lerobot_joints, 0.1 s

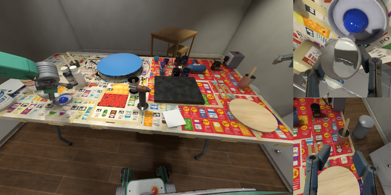R joints 153 97 45 118 52 78 54, 477 -637 264, 65 -40 -64, -53 -85 0, 45. L joints 123 38 23 99 72 63 -1, 563 516 73, 25 59 -77, -81 -30 -50, 58. Torso joints 226. Base. Head -4 47. Camera 122 -7 478, 67 -5 -74, -7 -100 0
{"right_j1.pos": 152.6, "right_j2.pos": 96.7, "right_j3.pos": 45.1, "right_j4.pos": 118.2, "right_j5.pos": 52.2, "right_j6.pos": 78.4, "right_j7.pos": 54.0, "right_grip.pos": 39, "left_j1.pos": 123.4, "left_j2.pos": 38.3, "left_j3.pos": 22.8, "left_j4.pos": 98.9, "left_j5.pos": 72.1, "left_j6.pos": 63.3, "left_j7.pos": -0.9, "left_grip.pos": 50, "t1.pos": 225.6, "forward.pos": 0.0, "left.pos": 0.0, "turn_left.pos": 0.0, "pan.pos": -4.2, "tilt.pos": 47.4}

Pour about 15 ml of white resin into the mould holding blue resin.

{"right_j1.pos": 152.7, "right_j2.pos": 96.7, "right_j3.pos": 45.1, "right_j4.pos": 118.2, "right_j5.pos": 52.2, "right_j6.pos": 78.4, "right_j7.pos": 54.0, "right_grip.pos": 39, "left_j1.pos": 122.2, "left_j2.pos": 35.0, "left_j3.pos": 21.9, "left_j4.pos": 98.4, "left_j5.pos": 71.1, "left_j6.pos": 65.9, "left_j7.pos": -0.8, "left_grip.pos": 47, "t1.pos": 225.6, "forward.pos": 0.0, "left.pos": -0.1, "turn_left.pos": 0.0, "pan.pos": -4.2, "tilt.pos": 47.4}
